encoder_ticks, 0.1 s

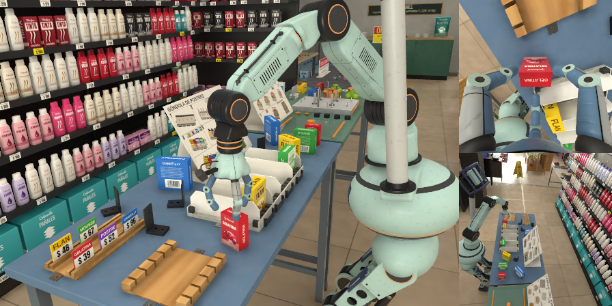R joints -65 38 84 -9 55 115, 232 517 112, 1 0 -100, 71 -70 1, 65, tips 0 -41 147, 35 20 147, -35 20 147. Torso joints 279. Base. Camera -216 1225 565, 50 -79 -35, -85 -53 -3
1308,2476,3009,1945,2673,3353,65,0,-41,147,35,20,147,-35,20,147,279,0,0,2048

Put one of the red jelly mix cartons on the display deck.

1312,2494,3021,1942,2642,3350,63,0,-38,147,32,19,147,-32,19,147,279,0,0,2048
